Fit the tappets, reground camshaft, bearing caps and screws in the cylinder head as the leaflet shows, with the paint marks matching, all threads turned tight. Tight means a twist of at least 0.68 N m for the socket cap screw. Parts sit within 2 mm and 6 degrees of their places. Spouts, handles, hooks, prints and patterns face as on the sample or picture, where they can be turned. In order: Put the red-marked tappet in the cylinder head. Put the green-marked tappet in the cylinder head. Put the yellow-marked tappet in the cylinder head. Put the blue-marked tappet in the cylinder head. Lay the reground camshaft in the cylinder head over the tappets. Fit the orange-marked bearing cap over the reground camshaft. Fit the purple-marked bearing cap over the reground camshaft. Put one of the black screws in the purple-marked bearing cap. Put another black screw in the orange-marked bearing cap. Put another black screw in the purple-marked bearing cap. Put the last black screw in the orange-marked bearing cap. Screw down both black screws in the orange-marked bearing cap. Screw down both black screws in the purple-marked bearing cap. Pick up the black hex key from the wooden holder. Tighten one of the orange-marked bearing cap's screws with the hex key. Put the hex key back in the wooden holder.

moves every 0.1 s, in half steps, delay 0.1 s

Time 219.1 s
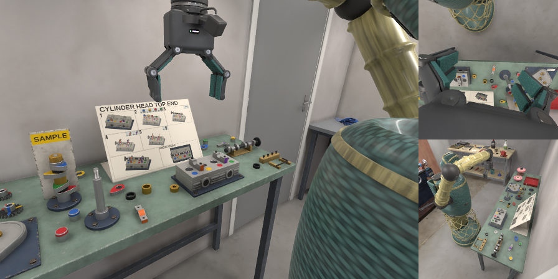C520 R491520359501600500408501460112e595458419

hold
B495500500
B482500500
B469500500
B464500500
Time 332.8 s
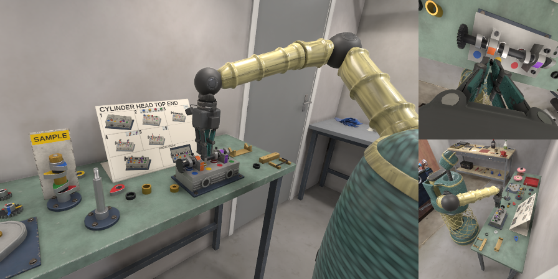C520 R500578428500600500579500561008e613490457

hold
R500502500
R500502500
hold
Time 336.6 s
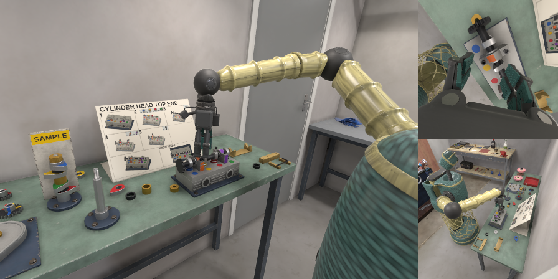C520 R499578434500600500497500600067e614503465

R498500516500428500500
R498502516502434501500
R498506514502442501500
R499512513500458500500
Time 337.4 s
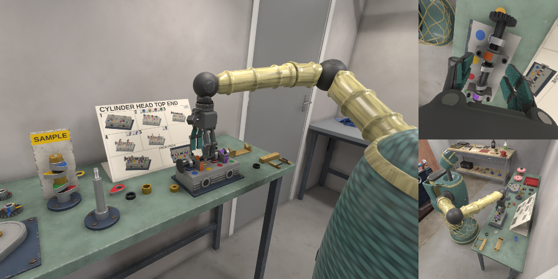C520 R498581439500600500438500578067e614511469

hold
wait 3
R500504500
R498508499
R498514499
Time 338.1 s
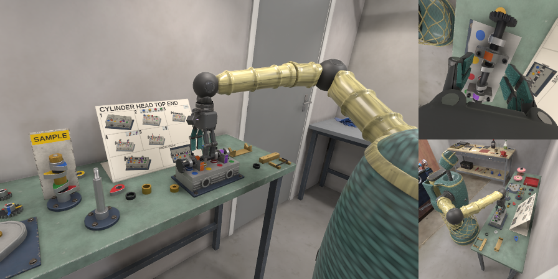C520 R498582439500600500438500579067e614511469

R499518502
R498514506
R493506506
R482502492
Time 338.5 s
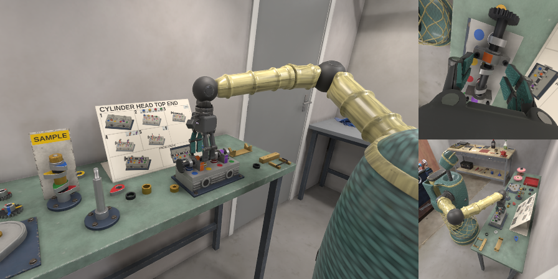C520 R498585440500600500438501579067e613512469

R469502481
R478500476
R499498482
R523498501
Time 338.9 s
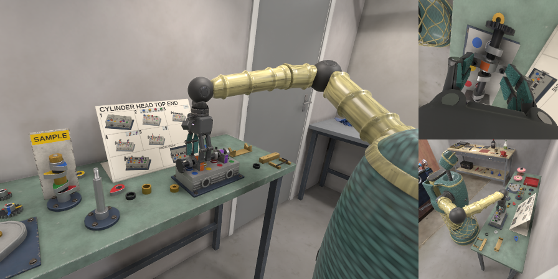C520 R494585436501600500438501578067e609512468

R533498520e537512511
R523496523
R500498515
R476500496
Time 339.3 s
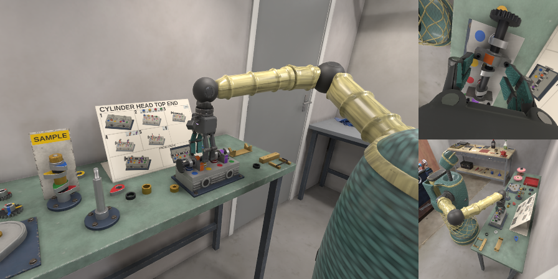C520 R498585440500600500438500579067e613513470

R466500477
R476500475
R499500482
R523498501
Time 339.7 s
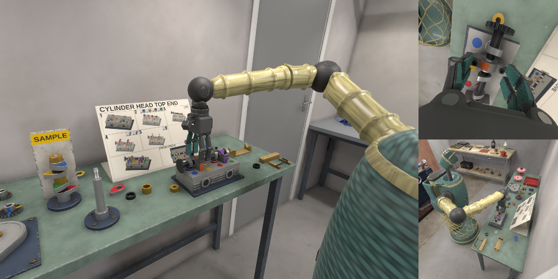C520 R494585436501600500438501578067e609512468

R533498520
R523496523
R502498516
R476500496
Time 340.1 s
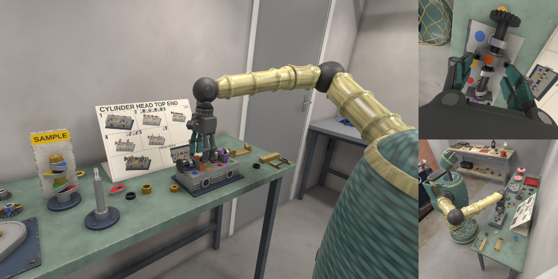C520 R498584439500600500438500579067e613513470

R465502479
R478500476
R501500483
R523500503
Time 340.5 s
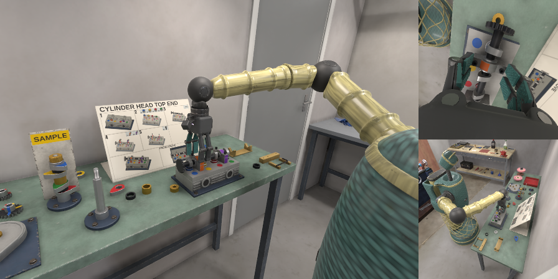C520 R494585436501600500438501579067e609512468

R533498520
R523498523
R501498518
R477500497
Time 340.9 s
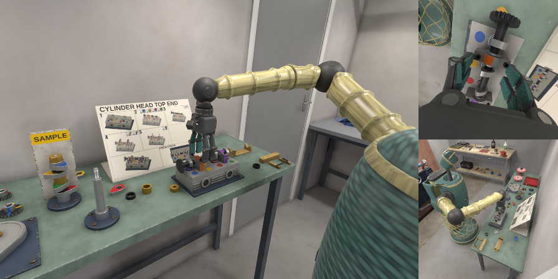C520 R498585439500600500438500579067e613512469

R466500477
R476500475
R499500482
R524498504
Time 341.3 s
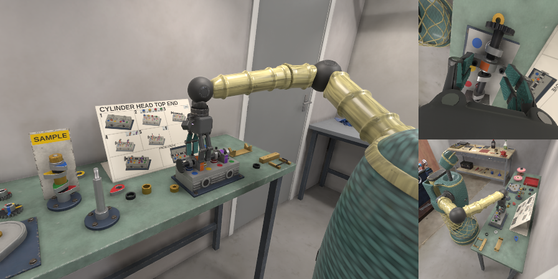C520 R494585436501600500438501579067e609511468

R535498521
R528496527
R507498520
R478500500e478506500
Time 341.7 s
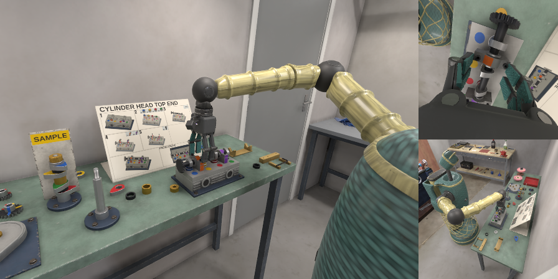C520 R498584440499600500438500578067e614512469

R464502476
R475502472
R497502481
R523500503
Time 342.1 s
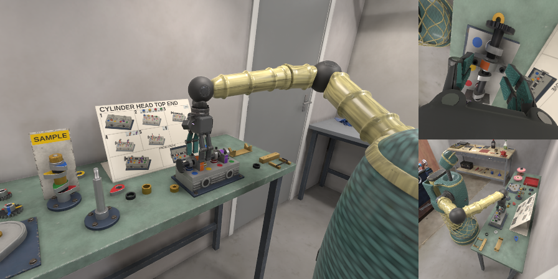C520 R494585436501600500438501578067e609512469

R533498520
R521498522
R500498515
R476498496
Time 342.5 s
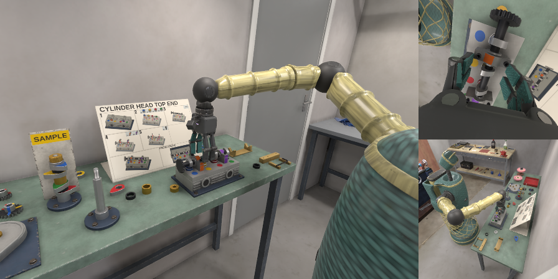C520 R498585440500600500438500579067e613513470

R465500479
R476498475
R499498482
R523498503
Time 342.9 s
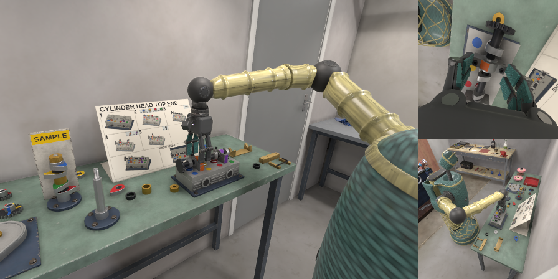C520 R494585436501600500438501578067e609512468

R535498521
R523498523
R500498515
R476498496
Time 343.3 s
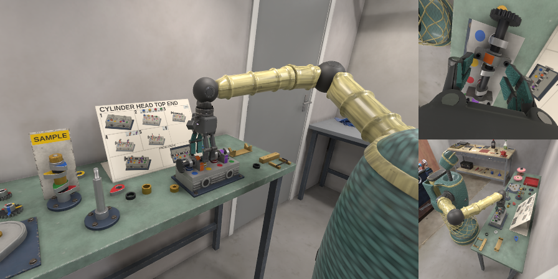C520 R498585440500600500438500579067e613512469

R465500479
R476502475
R497502481
R523498501
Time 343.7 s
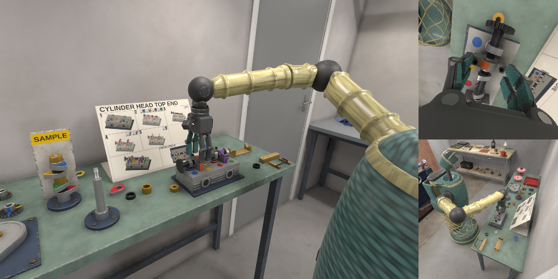C520 R494585436501600500438501578067e609511468

R535498519
R529498514
hold
hold
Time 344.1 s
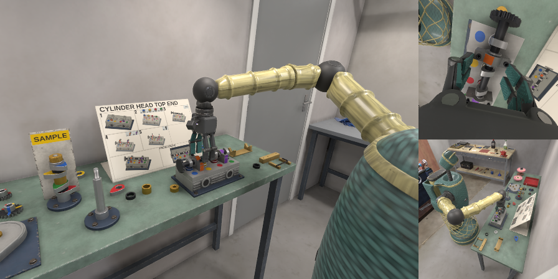C520 R498585438499600500438500579068e613512469

R505498498
hold
R500500506
R490500509
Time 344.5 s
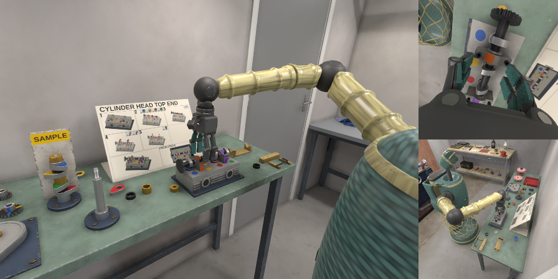C520 R498585439500600500439500579067e614512469

R476500496e475506498
R467500480
R478500476
R498500480
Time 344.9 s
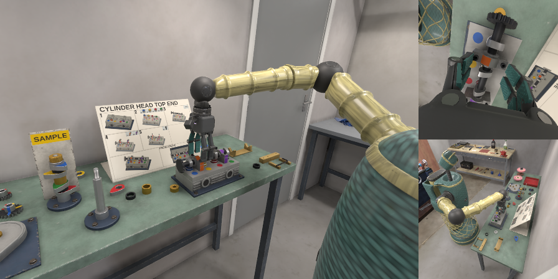C520 R495585438501600500438501578068e610512469

R522500500
R533498520
R526498526
R503498519
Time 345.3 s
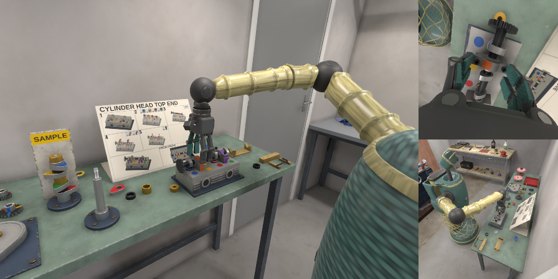C520 R497585438500600500438500578067e614513469

R477498497
R466500477
R472500469
R480500464
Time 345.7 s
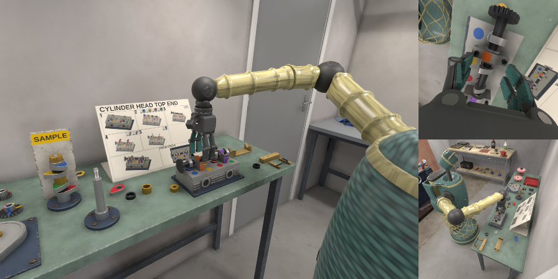C520 R498585440502600500437501578067e611512469

R495500476
R504498491
R498498499
R490498504
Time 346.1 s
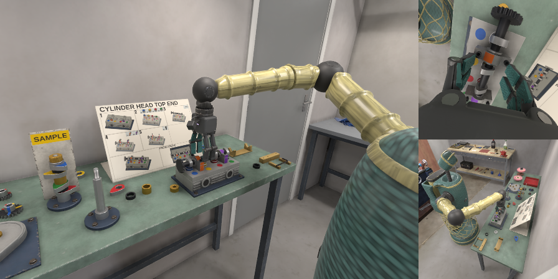C520 R498585439501600501437500577066e611511468

R476498494
R467502480
R470502468
R487502473
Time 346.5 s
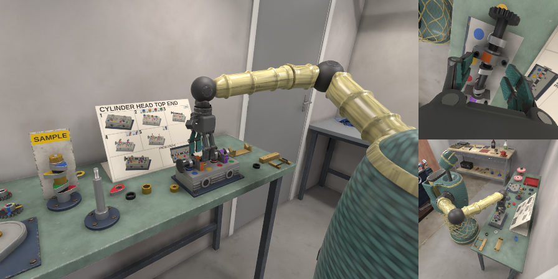C520 R495585438501600500437501577067e608511468

R519498497
R539498525e542512513
R530500536
R521500539
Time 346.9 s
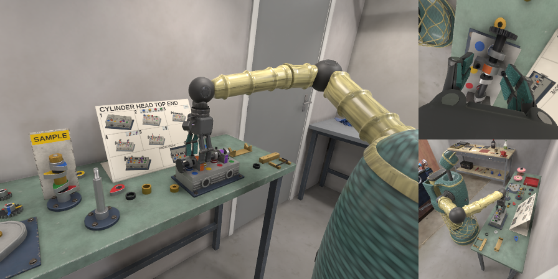C520 R494585435498600499435500576067e611513470

R506500528
R495502513
R491500485
R494500478
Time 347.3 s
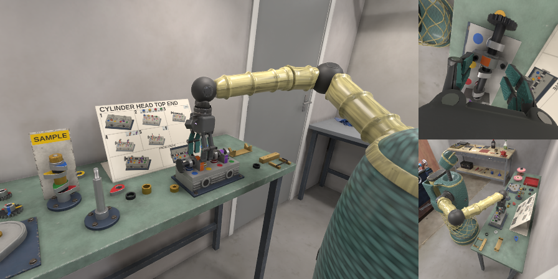C520 R496585438499600498438501578067e611513469

R512500492
R528498516
R521498522
R502498516
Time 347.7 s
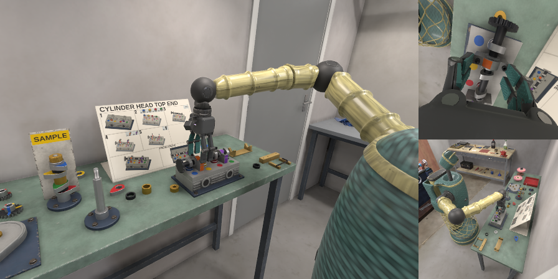C520 R497585438500600500438500579067e612512469

R478498500
R467500480
R478500476
R497500481
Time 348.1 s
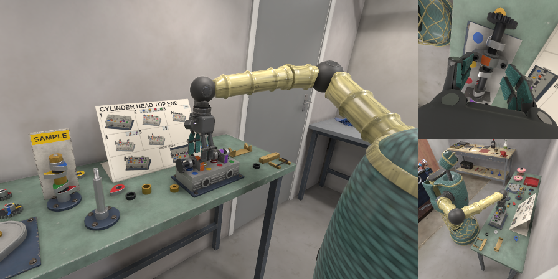C520 R495585438501600500438501578067e610512469

R523500501
R533498520
R524498525
R503498519
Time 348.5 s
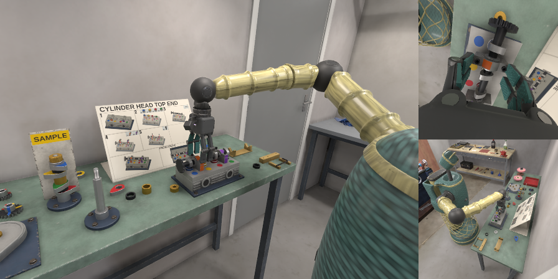C520 R498585438500600500438500578067e613512469

R477500497
R466500477
R472500469
R480500464
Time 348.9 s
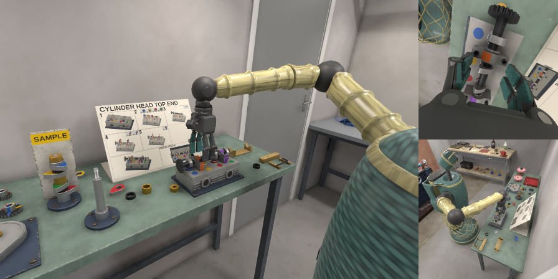C520 R498584440502600500437501577067e610511468

R496500474e512506503
R505498489e531512509
R500498496
R494496498
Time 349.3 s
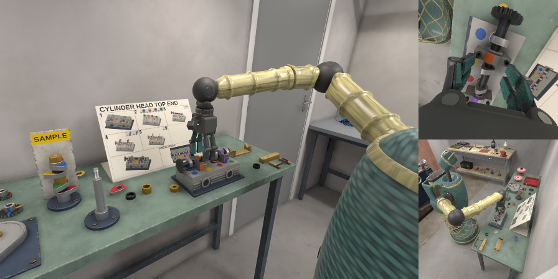C520 R498585439501600501437500578066e612512469

R496490498
R496484498
R495478496
R499482497
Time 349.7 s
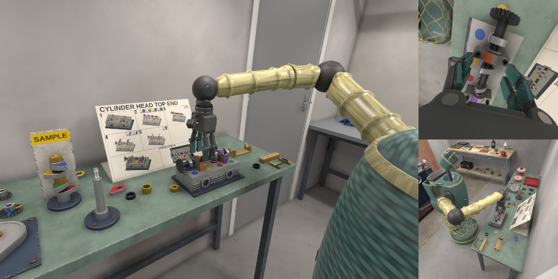C520 R498583439501600500438500578067e613511469

R502490501
hold
R498498499
hold
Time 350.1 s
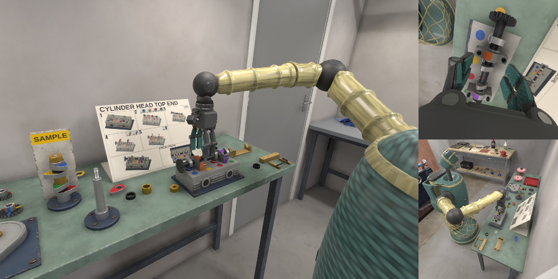C520 R498581439500600500438500579067e614511469

R499500497
hold
hold
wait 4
R518496514
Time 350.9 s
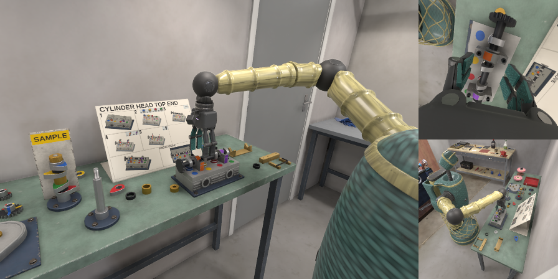C520 R498581439500600500438500579067e614511469

R541494532
R562492550
R571490558
R568492554
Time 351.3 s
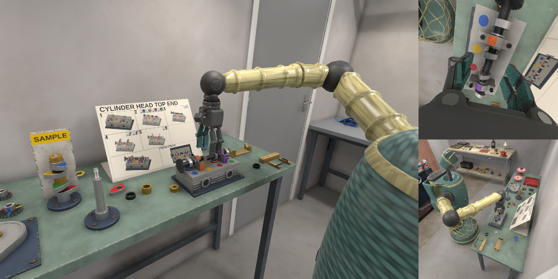C520 R508579447500600500438500579067e628513470

R559498546
R544506534
R528512520
R513510510
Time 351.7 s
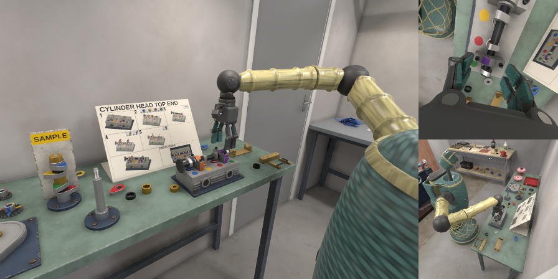C520 R519579456500600500438500579067e638515471

hold
hold
hold
hold
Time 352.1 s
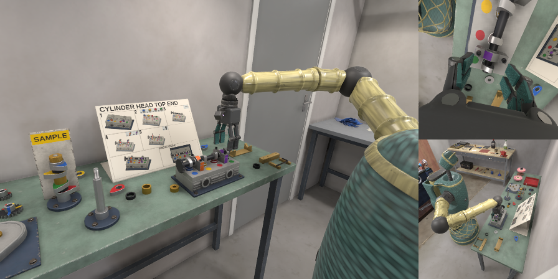C520 R521580457500600500438500579067e640516471

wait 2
R498506499
R500512500e500512504
R501516498
R500518500
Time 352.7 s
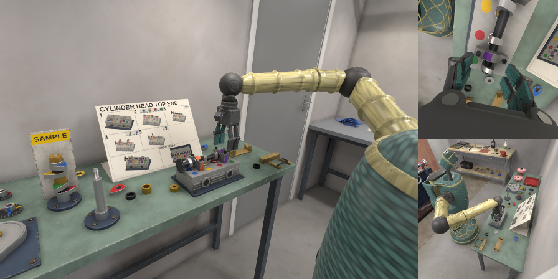C520 R521582457500600500438500579067e640517472

R498512504
R493504506
R481500494
R469500481
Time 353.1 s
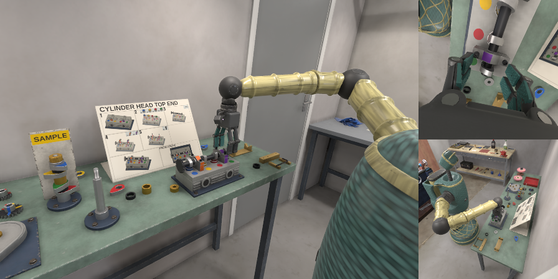C520 R520585458500600500438501579068e639518472

R476500475
R497500481
R523498501
R533498520
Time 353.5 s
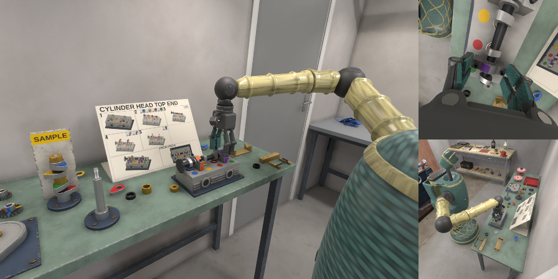C520 R517585454500600500438500578068e637517472

R521498522
R500498515
R476498496
R465500479
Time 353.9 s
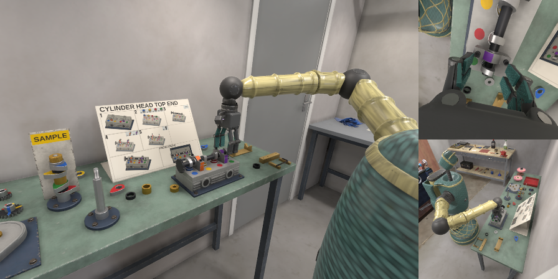C520 R520585458500600499438501579068e638518472

R476500475
R499498482
R523498501
R533498520
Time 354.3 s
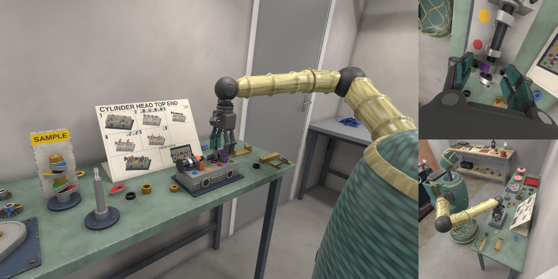C520 R517585454500600500438500578068e637517472

R523498523e524512504
R500498515e500510504
R476498496
R465500479
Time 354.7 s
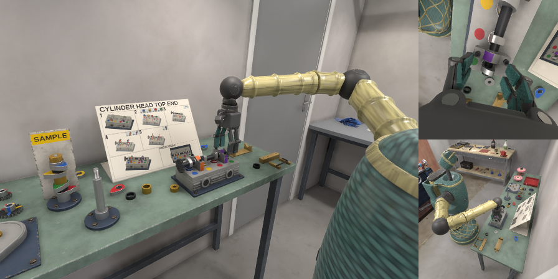C520 R520585458500600499438501579068e638518472

R476500475
R499500482
R523498503
R535498521
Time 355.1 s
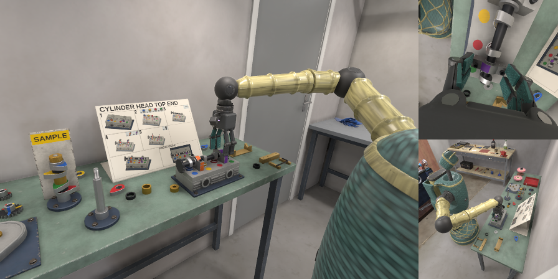C520 R517585454500600500438500578068e637517472

R523498523
R500498515
R477500497
R465500479
